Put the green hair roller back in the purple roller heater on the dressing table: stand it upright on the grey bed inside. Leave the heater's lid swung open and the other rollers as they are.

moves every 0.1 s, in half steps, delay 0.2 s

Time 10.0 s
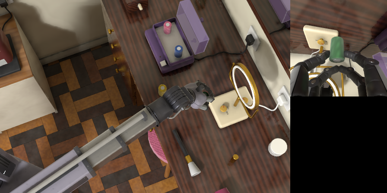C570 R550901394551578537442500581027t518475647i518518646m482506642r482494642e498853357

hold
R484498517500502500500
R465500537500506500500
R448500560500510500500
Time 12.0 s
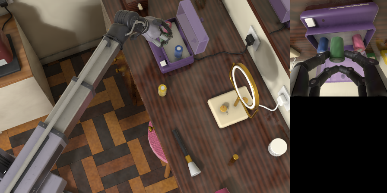C570 R514902459560578518472500596027t518476647i518518646m482506642r482494642e464854425

hold
hold
hold
R500510500e501510498
R500526500e500526500
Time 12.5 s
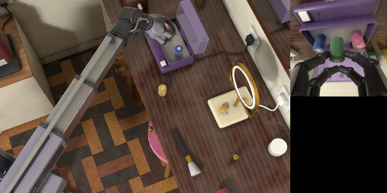C570 R517902461560578517472500596027t518475647i518518646m482506642r482494642e468854428

R500542500e502540501
R500550500e502546501
R500544500e500546500
R500530500e500532500
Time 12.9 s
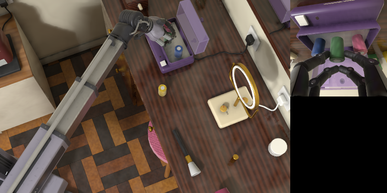C570 R517908461560578517472500596027t518475647i518518646m482506642r482494642e468858428

R500512500e500514500
hold
R500500500
hold
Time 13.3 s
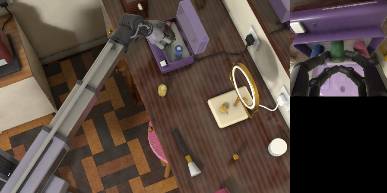C570 R517913460560578517472500596027t518476646i518518646m482506642r482494642e468865428

hold
Rt500512496i500483494m500492496r500508496
Rt500503499i500496499m500498499r500502499
Rt500499500i500501500m500501500r500499500
Rt500499500i500501500m500501500r500499500
Rt500498500i500501500m500502500r500498500
Rt500498500i500502500m500502500r500498500
Rt500493500i500508500m500511502r500489502
Rt500492500i500510500m500519503r500481503
